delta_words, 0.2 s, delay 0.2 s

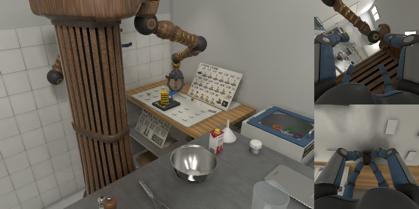R 145 804 1952, 0 100 1, 5 -1 100, 34, tips 0 -27 179, 29 1 178, 0 27 178, -26 0 177. L -259 327 1670, 66 -30 -69, 3 -90 43, 138, tips 0 79 179, 78 0 179, 0 -79 179, -78 0 179. Base. Camera 1714, -1 44 90, 100 2 0

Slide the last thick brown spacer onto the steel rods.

R left 4 up 27 near 8 ccw 3 close 15t500503498i494496497m499497499r502501500 L right 0 open 1t500500500i500500500m500500500r500500500 B500500500
